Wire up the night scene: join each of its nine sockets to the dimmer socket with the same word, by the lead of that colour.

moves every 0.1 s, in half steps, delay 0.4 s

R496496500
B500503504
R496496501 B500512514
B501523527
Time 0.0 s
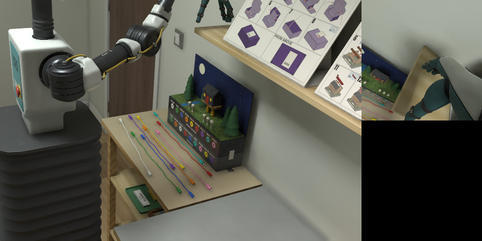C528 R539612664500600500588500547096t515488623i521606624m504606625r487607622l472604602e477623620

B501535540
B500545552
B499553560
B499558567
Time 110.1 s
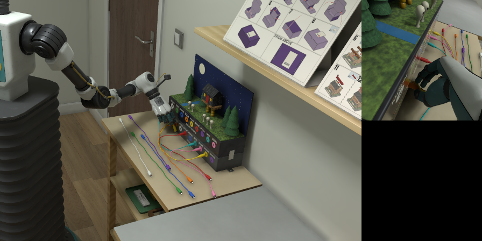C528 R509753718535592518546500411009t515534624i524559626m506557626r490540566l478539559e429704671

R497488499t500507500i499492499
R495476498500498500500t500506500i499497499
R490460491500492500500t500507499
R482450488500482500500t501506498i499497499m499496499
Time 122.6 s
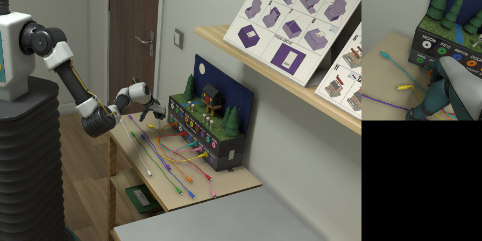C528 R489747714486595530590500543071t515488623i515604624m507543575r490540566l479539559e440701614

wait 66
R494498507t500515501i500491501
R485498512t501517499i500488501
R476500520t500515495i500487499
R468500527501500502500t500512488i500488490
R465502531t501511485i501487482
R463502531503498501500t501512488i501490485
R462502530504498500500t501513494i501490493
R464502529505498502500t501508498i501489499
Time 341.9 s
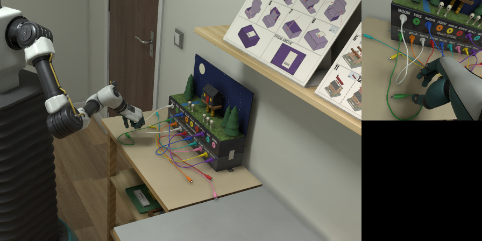C528 R467746690496595531599500513033t514519626i523579628m504554616r490540566l478539560e414694597

hold
hold
hold
hold
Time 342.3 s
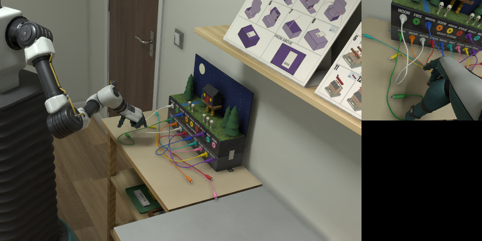C528 R467746690496595531599500513071t515489623i516605624m506544578r490540566l478539560e414694597

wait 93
R497502503500498500500t500506501i500494501
R495506504502494499500t500516501i500482498
R493510505503490501500t500515499i500483497
R494512507503488501500t500512494i500485487
R495512508504486500500t500511488i501488485
R494512507505486502500t500511485i501490489
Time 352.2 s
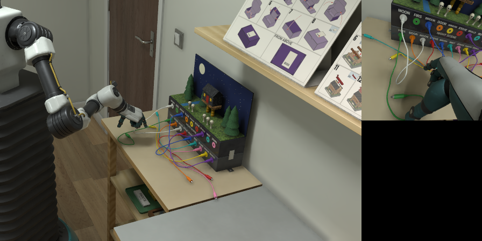C528 R467746690496595531599500513069t515489623i515604624m506543575r490540566l478539560e414694597

R494510507505486502500t501512488i501490495
R494510507504486500500t501512494i501491499
R494510507504484500500t501509498i501495500
R494510507503486501500t501508499i501495500
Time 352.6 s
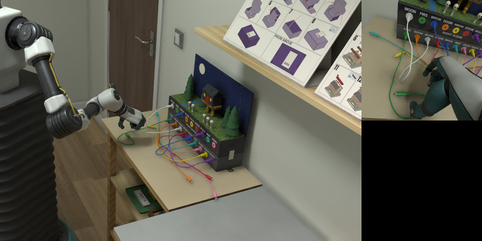C528 R466749691493594532598500521037t516509618i516580612m506543575r490540566l478539560e413694596

R496510506503486501500t500499499i501498499m500500499l501500499
R496510506505486502500t500498500i500498500l501500500
R496510506505484502500t500501500
R494510507503486503500
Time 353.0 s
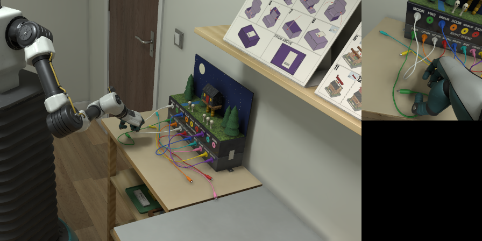C528 R465751692489593535595500530018t517523607i517569608m506543575r490540566l478539560e414692595

R494510507503486501500t500501500i500498500m500500501
R494510507504486500500t500504499i501494498m500500499r500500498l500501498
R494512507504484500500t500502500i500500499m500500501r499500500l500501500
R494512507503486503500i499502500r500500501
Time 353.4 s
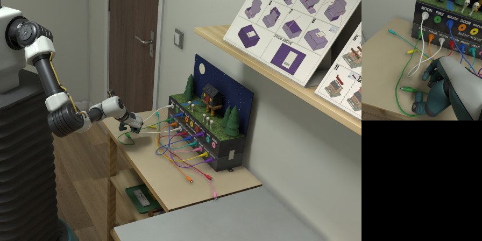C528 R464754693484592536592500540015t517525606i518566608m506543574r490540566l479539560e415690594

R494510507503488501500i499503501r500500501l500500501
R496508506503490501500
R496508506503492501500
hold
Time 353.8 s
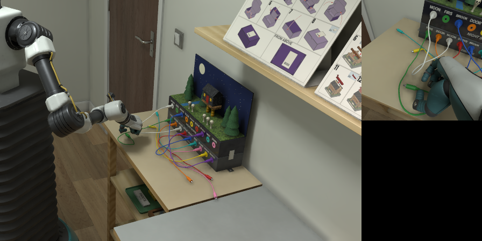C528 R463756694480591536587500549009t517529606i518563607m506543573r490540565l479539559e416691595

R497502503500498500500
hold
hold
hold
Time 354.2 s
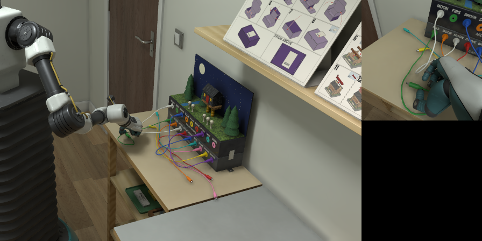C528 R462758695476590537583500555011t517529606i517566608m506543575r490540566l479539560e416692596

R500508511
R500520522
R500532523
R498534518
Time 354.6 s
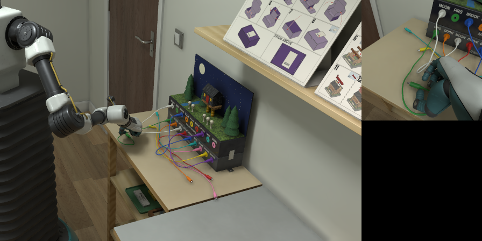C528 R461759695476590537583500556011t517529606i517566608m506543575r490540566l479539560e415692596

R499528509
R500518504
R501508502
hold
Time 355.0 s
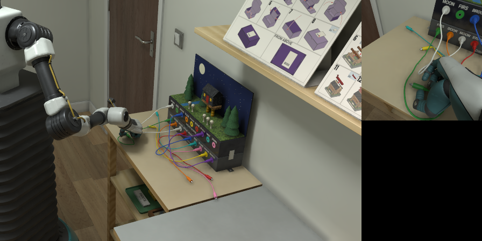C528 R462764698475590536583500556011t517529606i517566608m506543575r490540566l479539560e412698600

hold
Rt500505500i501495500
hold
Ri501495500
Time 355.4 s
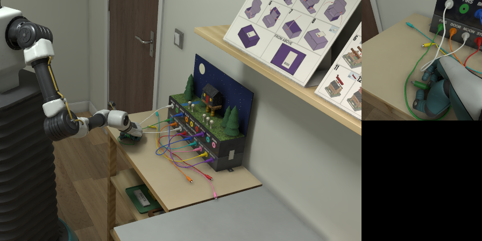C528 R462767699475590537583500556011t517529606i517566608m506543575r490540566l479539560e409701604

Ri500495500
Ri500495500
Rt499502500i500495500
Rt500499500i500499500
Rt500504498i501495498m500500498r500500499l500500499
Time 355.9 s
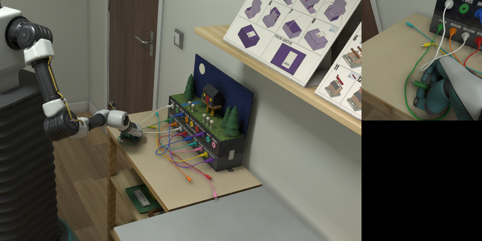C528 R462767699475590537583500556004t518533606i518561608m506543575r490540566l479539560e409701604

Rt501509496i502491495m500500497r500500497l500500497
Rt501512495i502489494m500500497l501500497
Rt501510496i502491495m500500497r500500497
Rt501511495i502490495m500500497r500500497l501501498
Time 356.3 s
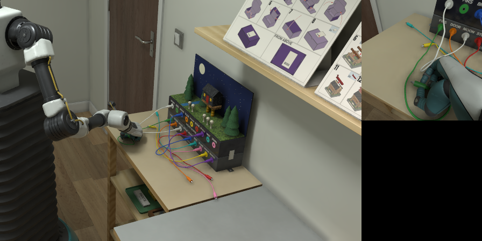C528 R462767699476590537583500556002t518533606i518557608m506543575r490540566l479539560e409701604

Ri502489494m500500497l501500498
Rt501511494m500500497r500500497l500500498
Rm500500497l500500498
Rm500500497r500501497l500500498
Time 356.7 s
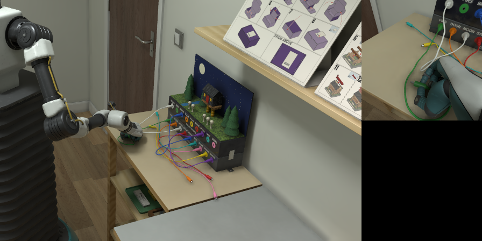C528 R462767698476590536583500556000t518535606i519556607m506543571r490540563l479539557e409701604

R501488504
R507466506m500501497r500501498l500501498
R512440508500510500500t501510496i502490495
R514424508498530501500t501506497i501493497r499501498
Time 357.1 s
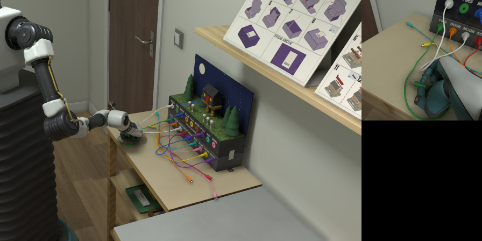C528 R462767698475590536583500556000t518535606i519556608m506543567r490540560l479540554e409701604

R514416509498550501500t500505498i499494497m500501499l500501499
R516414509498562501500t501506497i499493497r500501499
R517418511498568501500t501508496i501492496r500502499
R522424513497568499500t501509495i502491495
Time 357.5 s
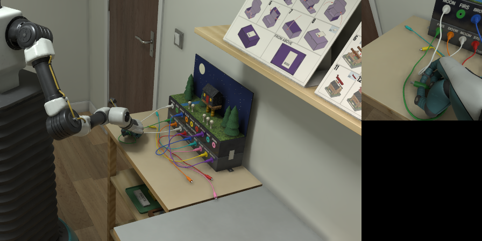C528 R463762699476590537584500554000t518535606i520556608m506544563r490541557l478541552e412698602

R530434516497568499500t501510495i501490494
R540446521498570501500t501511494i501489493
R546456525498570501500t502513494
R551470527496568501500
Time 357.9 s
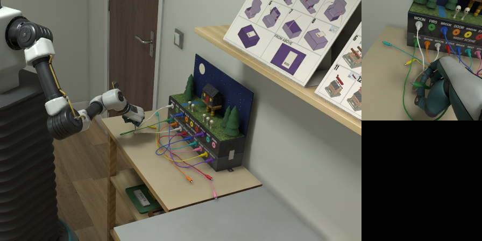C528 R467746700491590542598501519001t517535606i519556608m506545563r490542556l478542551e412699602

R556480530496568501500
R564490533496570501500t505512493
R568496536496568501500
R572504537496566501500
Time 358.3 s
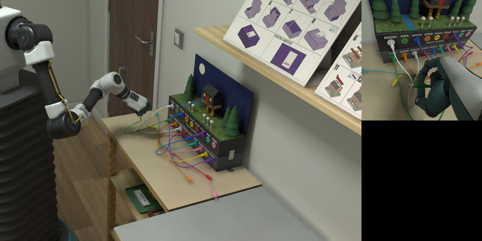C528 R476734703511591541596501472000t516535606i525554607m506545563r490543555l478542551e407711622

R574512536498562501500
R569522534498546501500t506512493i495490494
R562532532498528501500
R545534521499512498500
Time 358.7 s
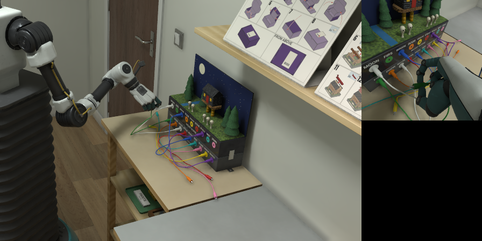C528 R489732708527592530573501432000t515536606i526553607m506545563r490543555l478542551e410714651

R527528513i501489494
R510514505
R503504501t502511494i502491494
R497498499500500500500t501508496i500493495
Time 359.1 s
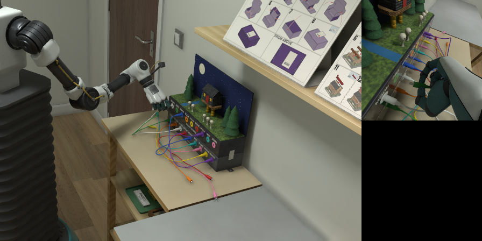C528 R504737714534592518547500412000t517535607i520555608m506545563r490543555l478542551e418705672

Rt500506497i498494496
hold
Ri500494497
hold
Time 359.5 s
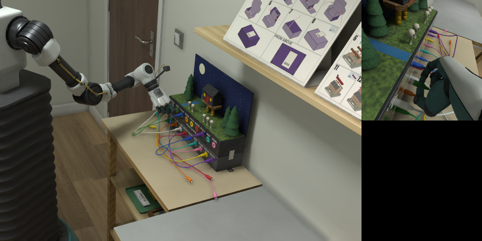C528 R508741716535592518546500411000t520535606i521556609m506545563r490543555l478542551e420703676

R497494497
hold
R497494497
hold
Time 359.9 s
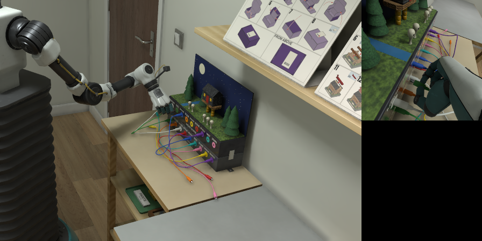C528 R507741716535592518546500411000t519535606i518556609m506545563r490543555l478542551e420703676

hold
R497496499499496503500
R500496500497492503500
R503496501498490505500
R505496502497492503500
